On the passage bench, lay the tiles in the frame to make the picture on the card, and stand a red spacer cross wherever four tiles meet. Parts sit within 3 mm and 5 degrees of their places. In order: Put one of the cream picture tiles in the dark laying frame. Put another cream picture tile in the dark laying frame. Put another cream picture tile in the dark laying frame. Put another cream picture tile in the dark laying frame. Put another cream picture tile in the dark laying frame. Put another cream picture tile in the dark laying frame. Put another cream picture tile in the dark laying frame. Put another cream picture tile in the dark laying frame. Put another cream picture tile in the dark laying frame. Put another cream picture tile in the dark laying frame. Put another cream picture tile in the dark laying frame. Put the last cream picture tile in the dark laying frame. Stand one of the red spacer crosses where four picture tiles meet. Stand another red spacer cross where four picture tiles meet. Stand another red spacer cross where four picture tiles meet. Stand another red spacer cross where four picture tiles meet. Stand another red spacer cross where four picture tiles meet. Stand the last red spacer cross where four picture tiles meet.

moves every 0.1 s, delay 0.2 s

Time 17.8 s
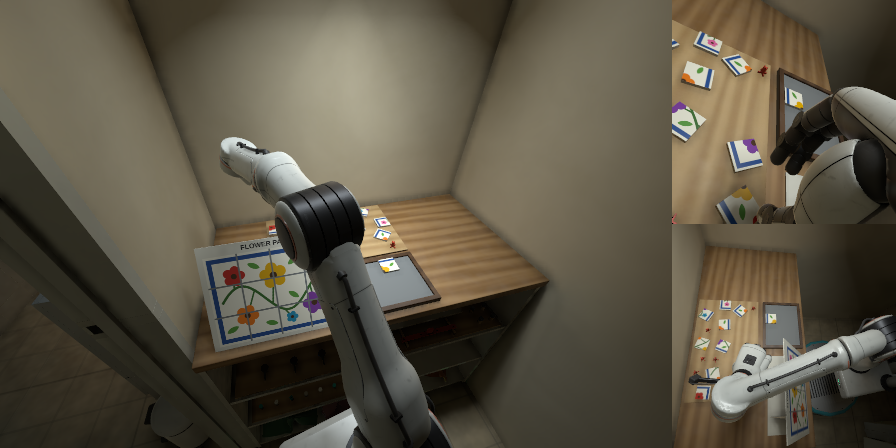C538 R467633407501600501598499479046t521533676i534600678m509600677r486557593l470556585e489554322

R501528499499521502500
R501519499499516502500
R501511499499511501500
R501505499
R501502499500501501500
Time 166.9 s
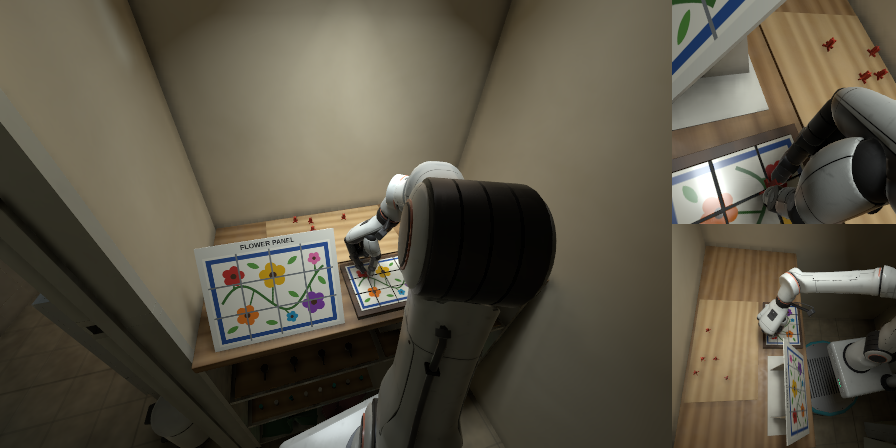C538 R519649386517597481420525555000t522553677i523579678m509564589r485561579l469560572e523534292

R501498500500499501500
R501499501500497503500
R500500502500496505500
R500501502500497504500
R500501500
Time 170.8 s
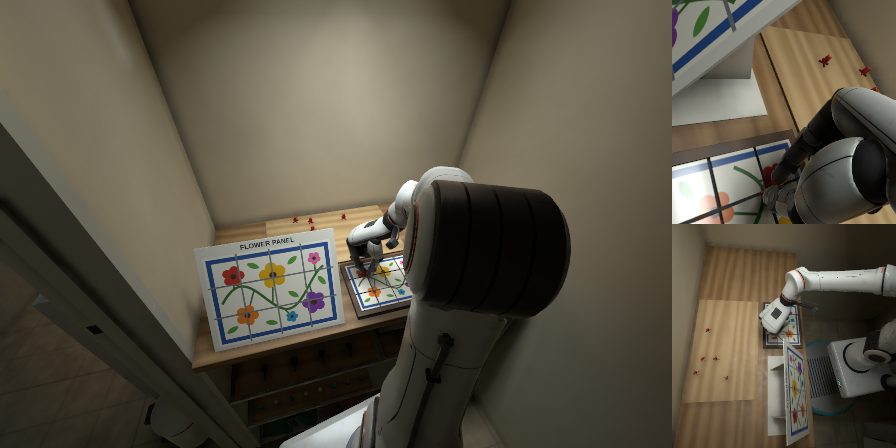C538 R519649386511599491416514552000t522553677i523579678m509564589r485561579l469560572e524533290

R500500499
R500501499
R500502499
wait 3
R501500499502500501500
R502501498504501503500
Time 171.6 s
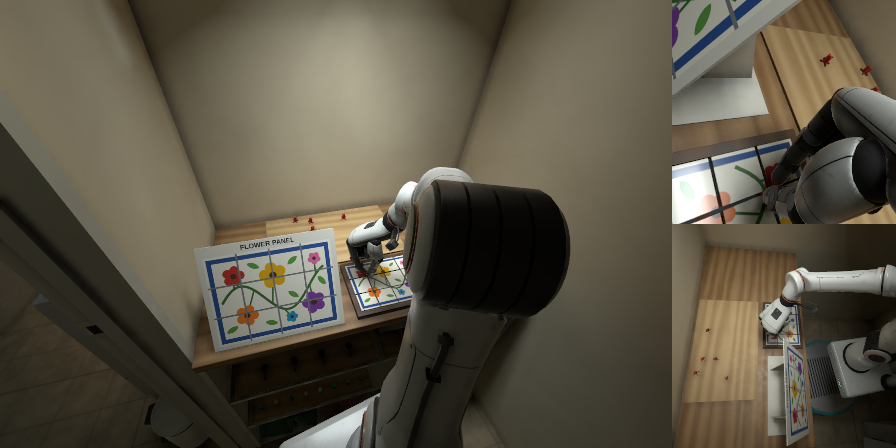C538 R519650386511599491416514552000t522553677i523579678m509564589r485561579l469560572e524533290

R503501497504501505500
R502501497504500506500
R502501498503500506500
R502501498503500505500
R502501499502500504500
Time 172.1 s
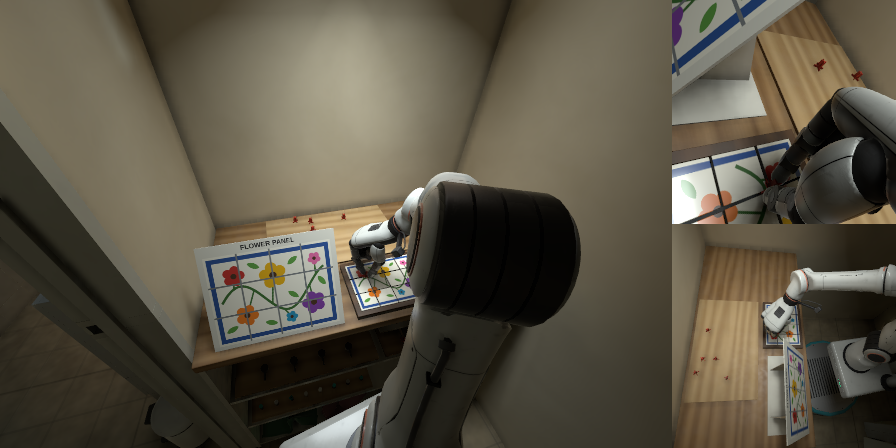C538 R520650386503600497415504553000t522553677i523579678m509564589r485561579l469560572e525533288

R501501499501500503500
hold
hold
hold
Rt501506498i501494498
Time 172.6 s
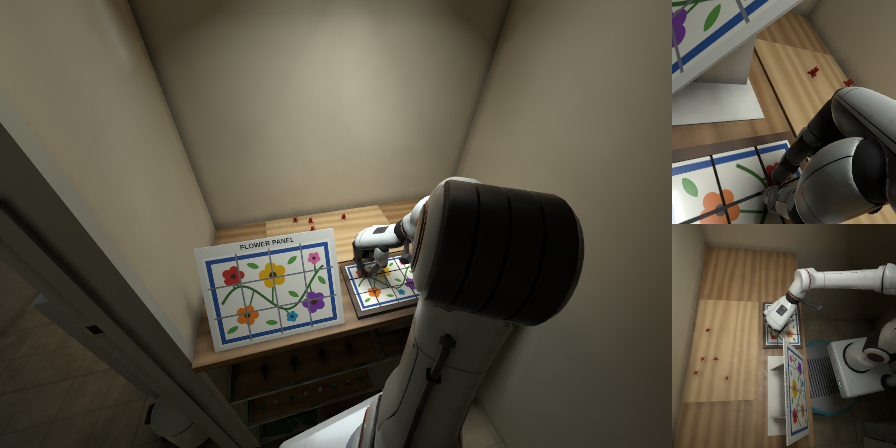C538 R520651385498600500415498553000t522553677i523579678m509564589r485561579l469560572e525533289

Rt501500500i500499500
Rt500499500i500501500
Rt500499500i500502500
Rt500498500i500502500
Rt500497500i499503500
Rt500495500i499505500m500497504r500498505l501497503
Rt499495500i499504500m500499505l500498504
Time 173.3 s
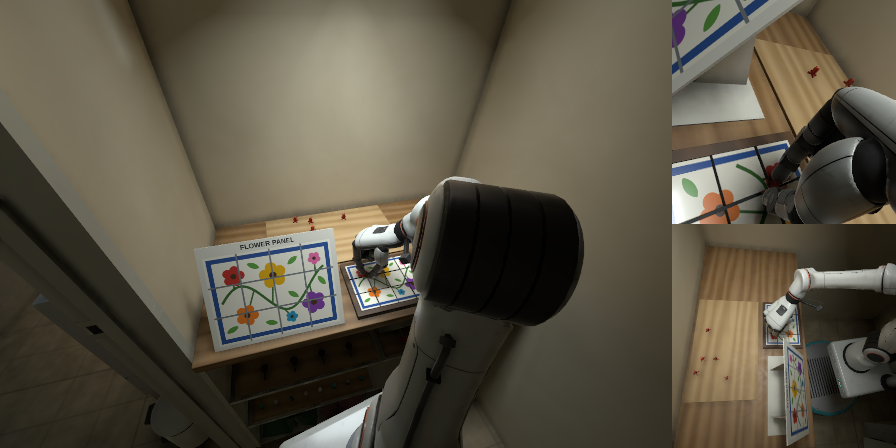C538 R520651385498600500415498553001t522551677i523581678m509564589r485561579l469560572e525533289

Rt499496500m500499510r500497509l501497508
Rm500500507r500500506l501499505
Rm500500504r500500505
Rt499499500m500500503r500500503l501500502
Rm499500503r500500503l501500502
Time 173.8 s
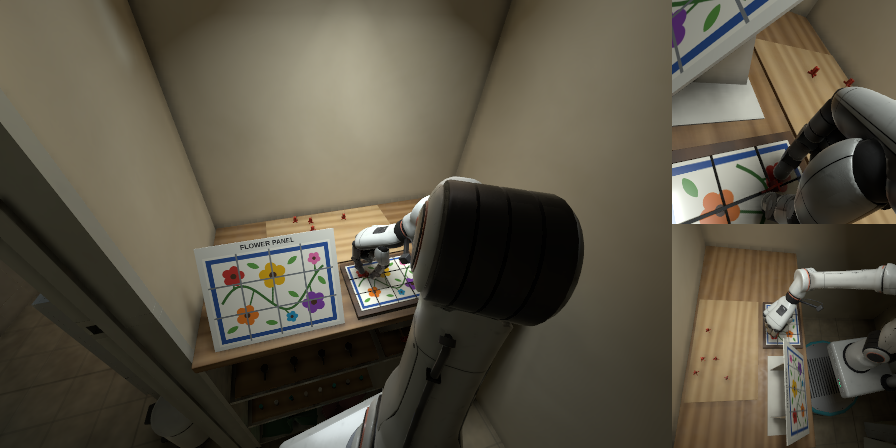C538 R520651385498600500415498553007t522546676i522586678m509562600r485558589l469556580e525533289

Rt499500500m499500503r500500503l500500502
Rm500500503r500499502l500500503
R500497500m500500503
R500493500r500499501
R500489499t500501501
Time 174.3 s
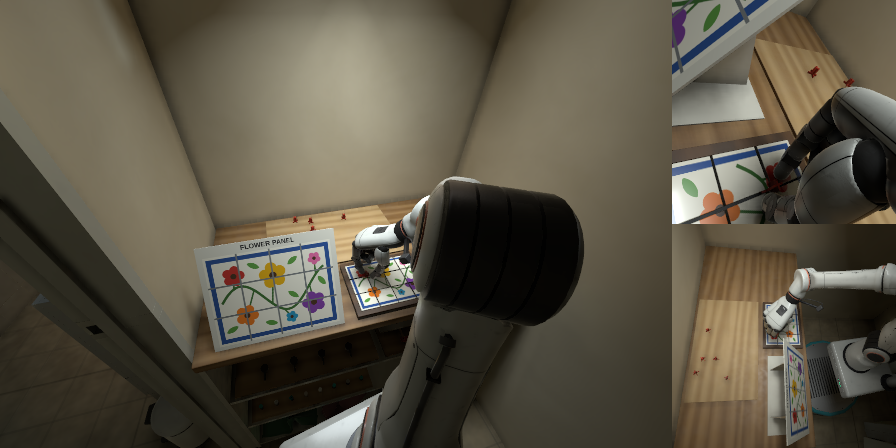C538 R520651385498600500415498553007t521546676i522586678m509562604r486558593l469556584e525533289

R500487499t501502500
R498484503
R493482509500499500500
R484483519
R475486531500499500500
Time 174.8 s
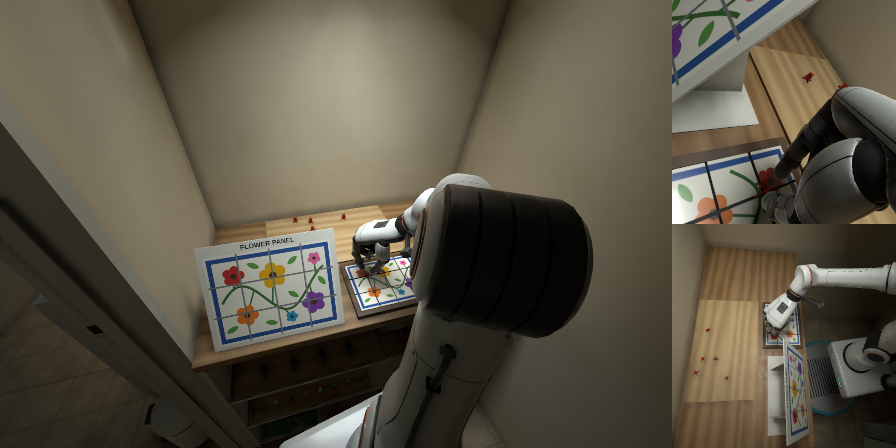C538 R519644387498600500415498553005t521547676i522586678m509562605r486557594l469556585e524533286

R467489541500498500500
R464493545
R462496548501498500500
R461498548502498500500
R461500548502498500500
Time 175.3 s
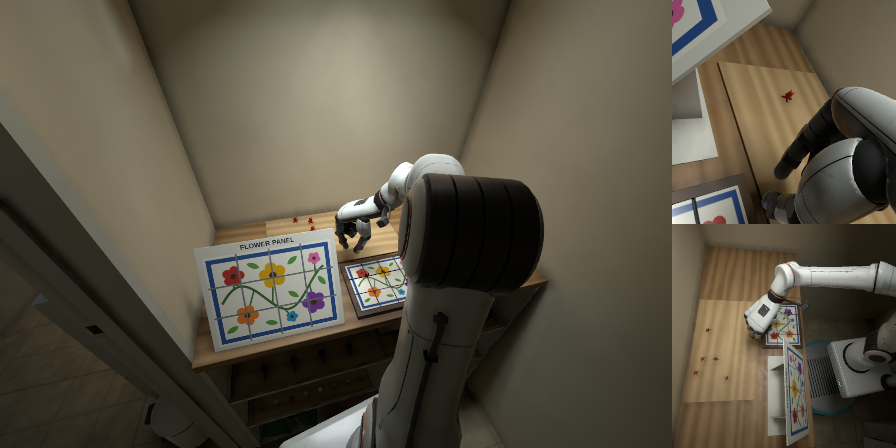C538 R503638407499600498413500550005t522548676i522586678m509562605r486557594l469556585e523537303

R461501548502498500500
R462504547
R462506547502499501500
R467510541503498501500
R473513533503498501500
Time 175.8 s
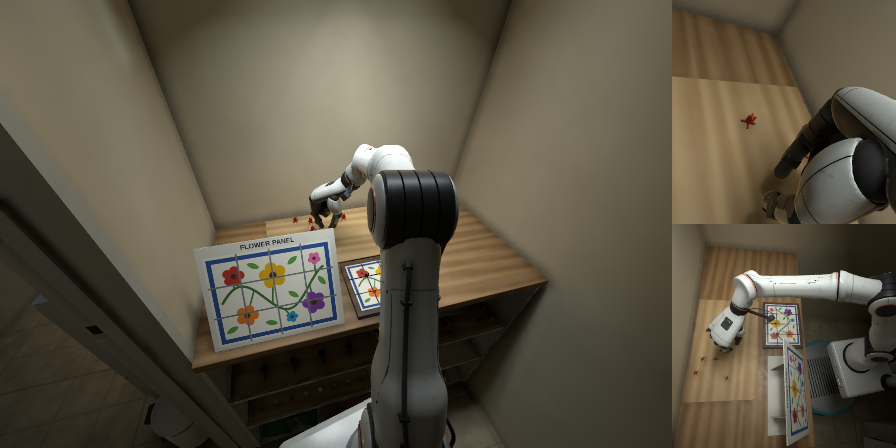C538 R482640433500600498412501547005t522548676i522586678m509562605r486557594l469556585e517550326

R483514522
R491513512
R497510505502500501500
hold
hold
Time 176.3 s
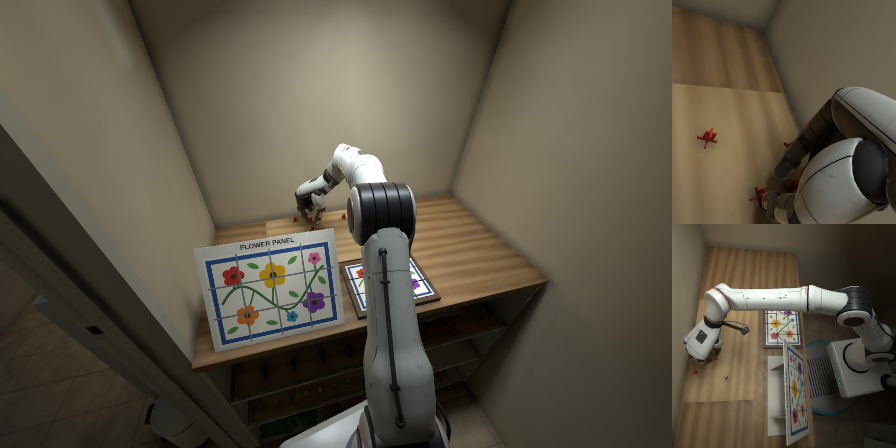C538 R471647446500600499410501545005t522548676i522586678m509562605r486557594l469556585e514559337

R501499499501500500500
hold
R501501498
R502503497500502500500
R503505497
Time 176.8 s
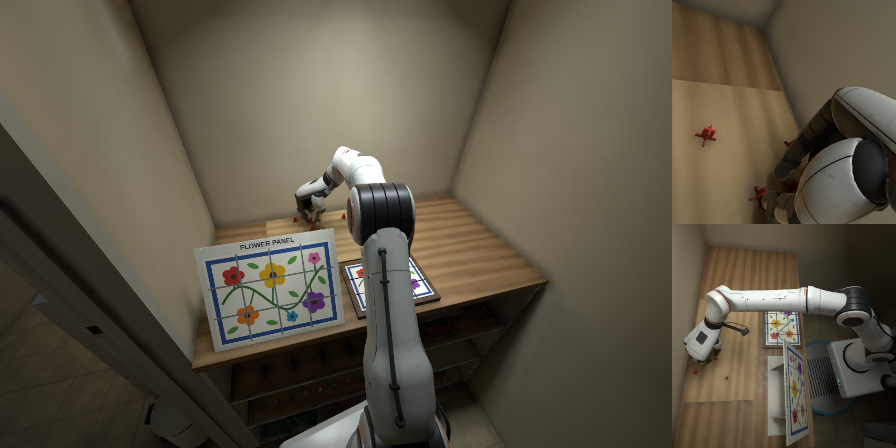C538 R471647447500600500410500544005t522548676i522586678m509562605r486557594l469556585e514559336

R502506498
R500507499
R500508499
R500506499
R500503499
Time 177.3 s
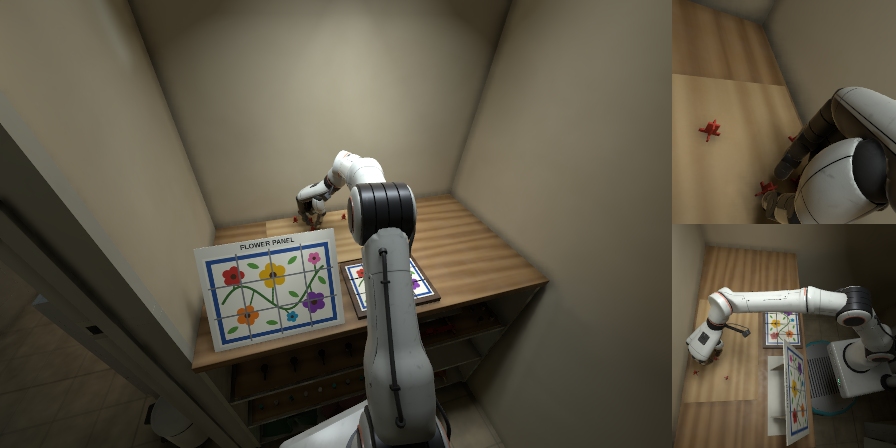C538 R472651446500600500411500546005t522548676i522586678m509562605r486557594l469556585e514559336

R500501499
hold
hold
Rt500502500i500496500
Rt500504500i501494500
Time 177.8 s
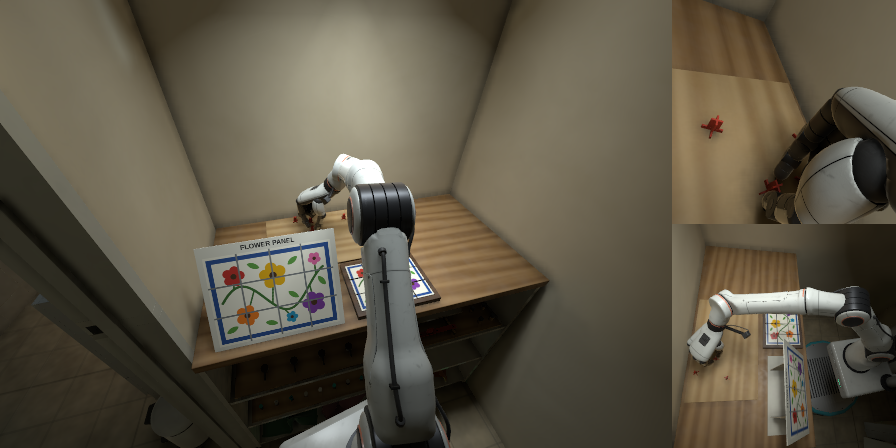C538 R472653446500600500411500546005t522548676i522586678m509562605r486557594l469556585e514559337

Ri501494500
Rt500504500i501494500
Rt500501500i500498500
Rt500503499i500496498m500500499r500500499l501500499
Rt500507498i501492497m500499495r500500496l501500496
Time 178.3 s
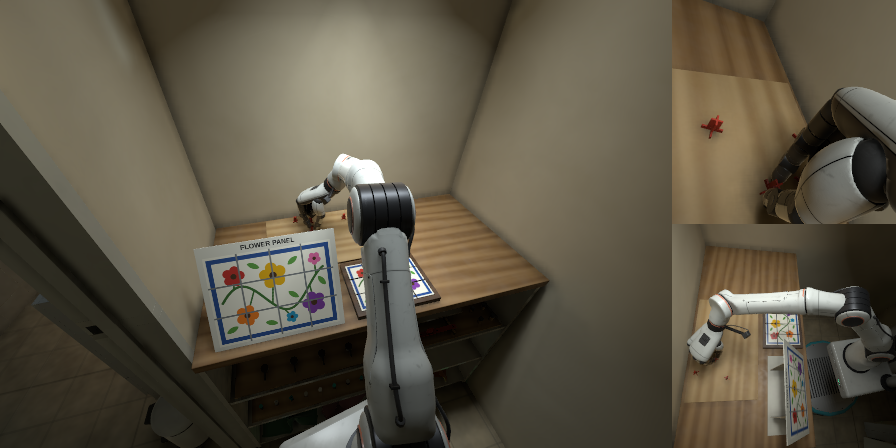C538 R472653446500600500411500546000t522551677i523580679m509562605r486557594l469556585e514559337

hold
Rt500507498m500500495r500500496l501501496
Rt501508498m500500495r500500496l501501496
Rr500501496
Rm500500496r500501496l500501497
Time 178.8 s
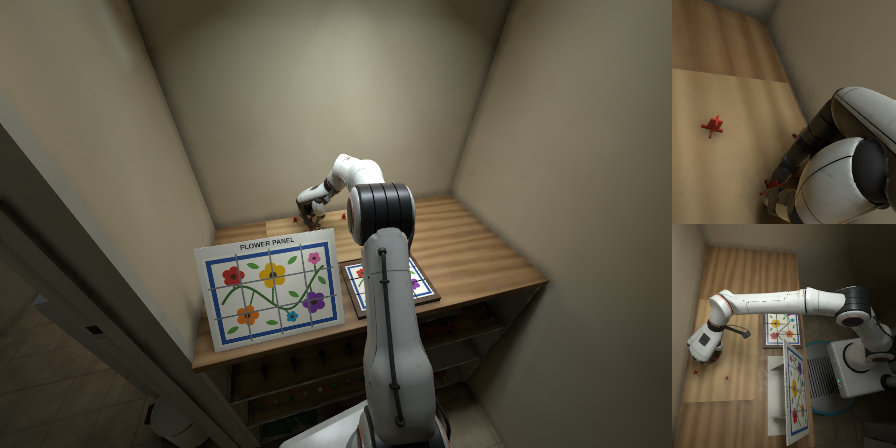C538 R472653446500600500411500546000t521551676i523579678m509562599r486557588l470557579e514559337

Rm500500496r500501496l500501497
R500498499t501508497i502491497m500500496r500501496l500501497
R501492499t501511497i502488496m500500496r500501496l500501497
R501485499m500501496r500501497
R504480496500501500500t501512497i502487496r499502498l500501498
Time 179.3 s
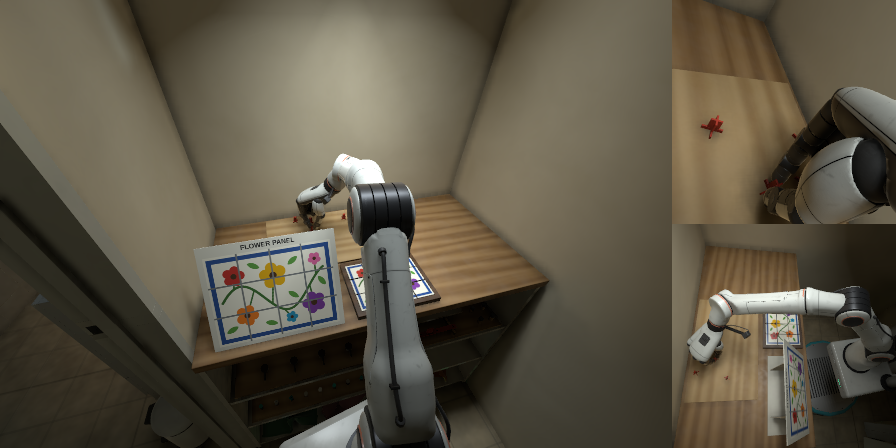C538 R472652446500600500411500546000t522552676i523579678m509562592r486558582l469559574e514559336

R509479491t501512496m500502498
R520479481499501499500m500501499r499502499
R530481471499501498500r500502499
R536485465499501498500
R540489462498502497500
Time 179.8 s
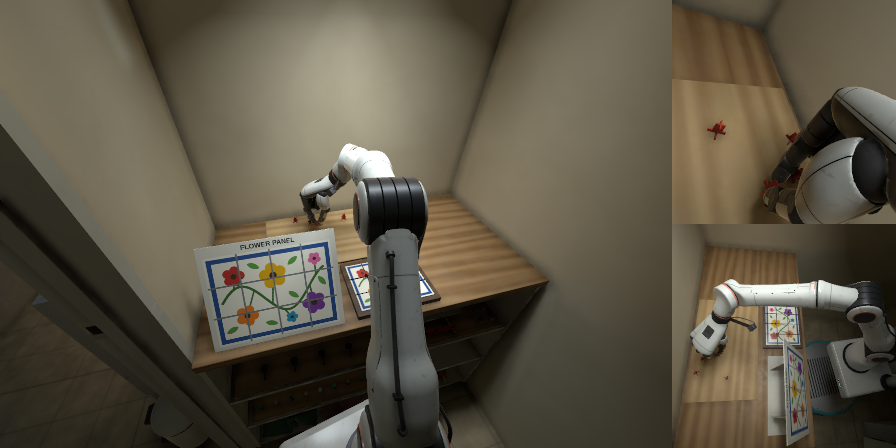C538 R480641439501600500412501548000t522552676i524578679m509564589r485561580l469560572e517551327

R541493461497502496500
R541496460496501496500
R541498460496501496500
R541499461496502496500
R542501461496502496500
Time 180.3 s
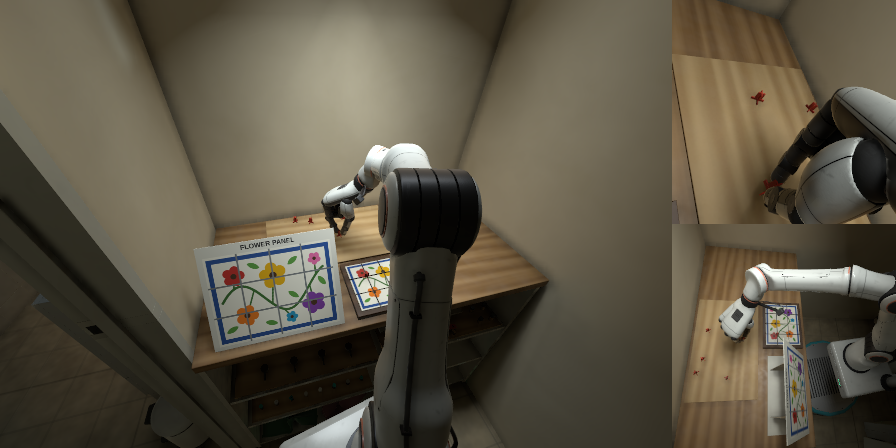C538 R503638418507600497414507550000t522552676i524578679m509564589r486561579l469560572e523539309

R542504460496501496500
R541506461496501496500
R539508464497501496500
R532512470497501497500
R524514476497501498500
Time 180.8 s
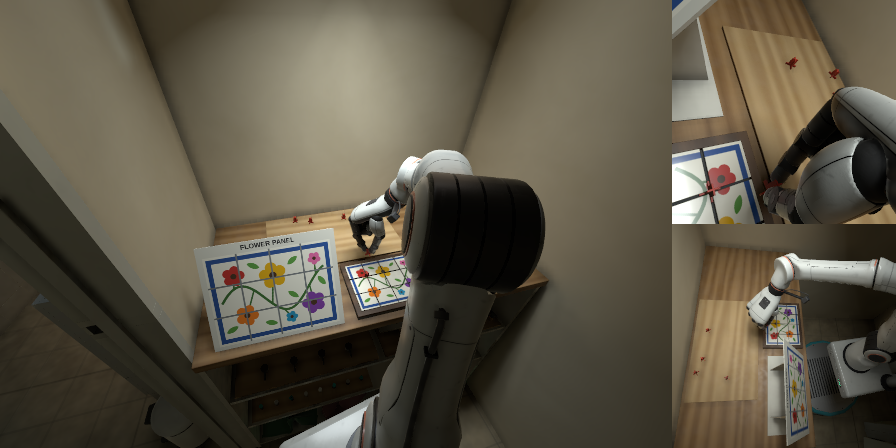C538 R525640397512599494416514553000t522552676i524578679m509564589r486561579l469560572e525534294

R515514486497501498500
R507512493
R502507497
hold
R500499500500500499500
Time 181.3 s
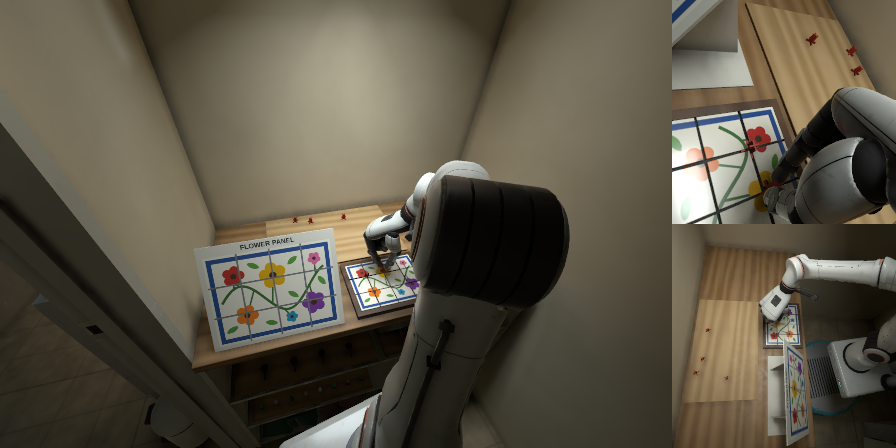C538 R533647390514599491417517554000t522552676i524578679m509564589r486561579l469560572e526534293

hold
hold
R501501499501501501500
R501503498502502502500t502512496
R502504498502502502500
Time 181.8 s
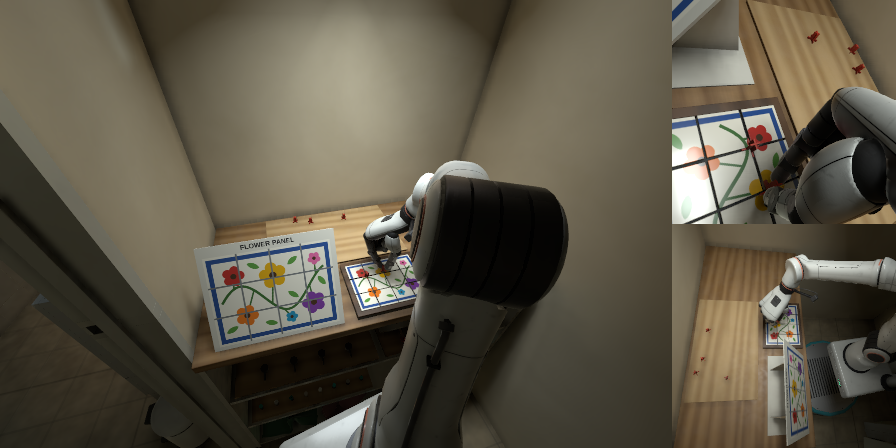C538 R533647390514599491418517554000t522552676i524578679m509564589r486561579l469560572e526534293

R502504498502501502500
hold
R500502499
hold
R500501499
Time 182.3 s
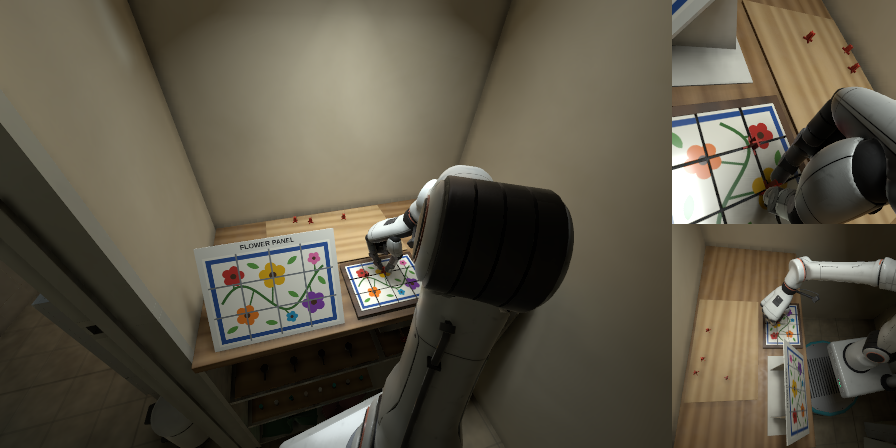C538 R534649389511599493418513556000t522552676i524578679m509564589r486561579l469560572e527534292

R500501499
hold
hold
R500499499
R500498500
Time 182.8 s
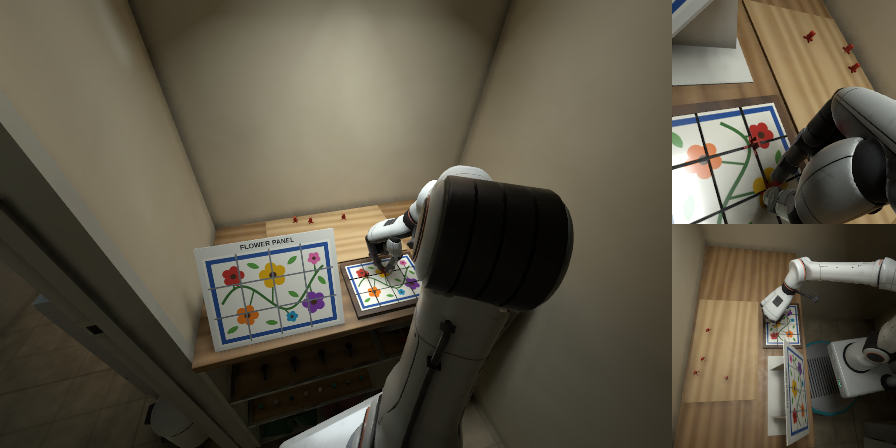C538 R534649389511599493418513556000t522552676i524578679m509564589r486561579l469560572e527534292

hold
R499499501
R499500501
R500501500
R500501499
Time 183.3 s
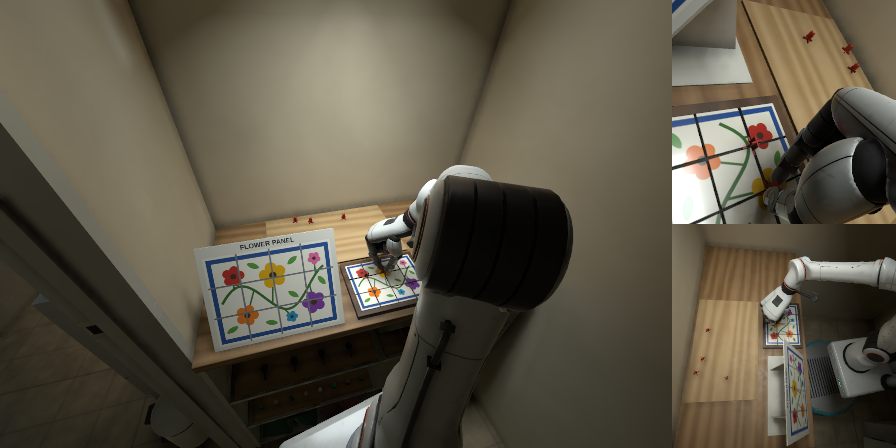C538 R533649390511599493418513556000t522552676i524578679m509564589r486561579l469560572e527534293

R499500499
R498500499
hold
R499499499
hold
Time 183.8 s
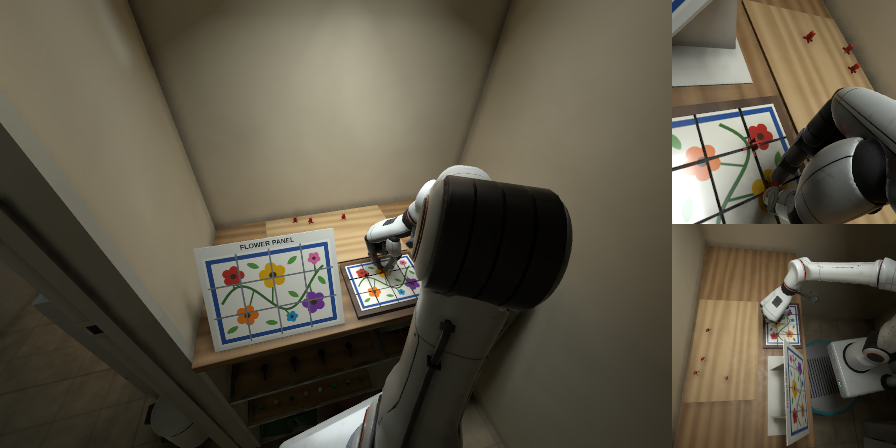C538 R533649390511599493418513556000t522552676i524578679m509564589r486561579l469560572e527534293

hold
R500499500
hold
hold
R501500499
R501501499
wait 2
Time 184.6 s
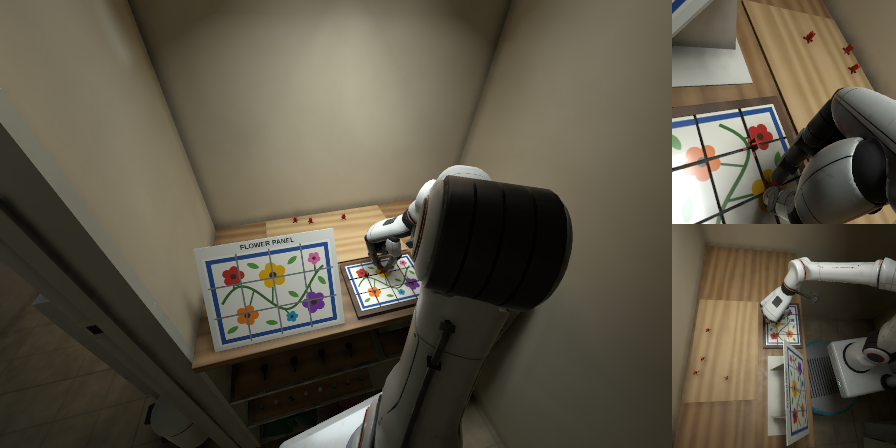C538 R533649390511599493418513556000t522552676i524578679m509564589r486561579l469560572e527534293

Rt503512497
hold
hold
R500499500
hold
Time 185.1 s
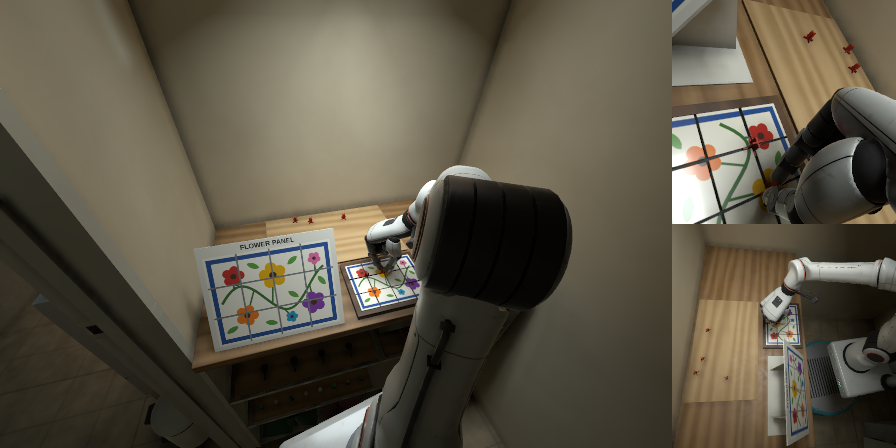C538 R533649390511599493418513556000t523552676i524578679m509564589r486561579l469560572e527534293

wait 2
R500501500
hold
R500501499
R500501499
hold
